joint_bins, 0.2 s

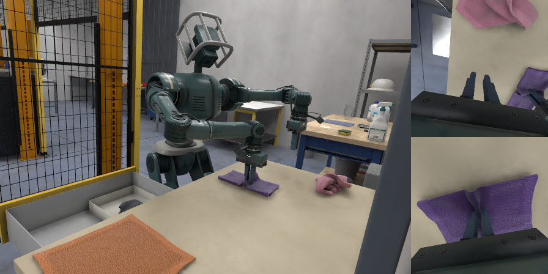R joints 73 21 -85 95 -106 90 -29, 441 -38 174, 1 1 -100, -98 -21 -1, 9. L joints 97 48 -94 101 -85 91 -115, 468 219 289, 0 1 -100, 21 -98 -1, 18. Torso joints 377. Base. Camera 1024 -820 568, -72 65 -24, 66 75 8

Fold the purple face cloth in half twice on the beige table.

128 128 128 128 128 128 128 10 128 128 128 128 128 128 128 42 128 128 128 128
